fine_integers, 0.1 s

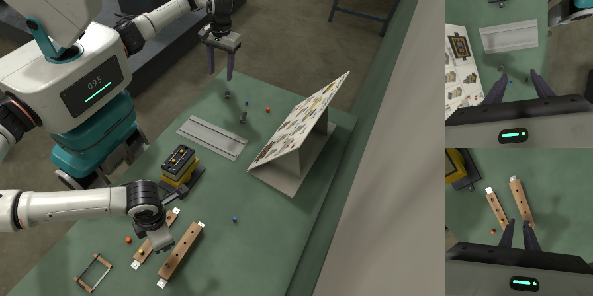R 520 -214 126, -1 1 -100, 87 -50 -1, 23. L 345 371 228, 0 0 -100, -100 -1 0, 65. Base. Camera 781 -351 882, -31 52 -80, 86 52 1
51991,-21394,12643,-27096,-15715,31,2300,34489,37093,22803,-22348,22064,-16,6461,0,0,0

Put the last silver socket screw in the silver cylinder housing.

54197,-24211,10768,-27199,-15769,-44,2600,34471,37093,22770,-22350,22068,-5,6461,8,-2,-1
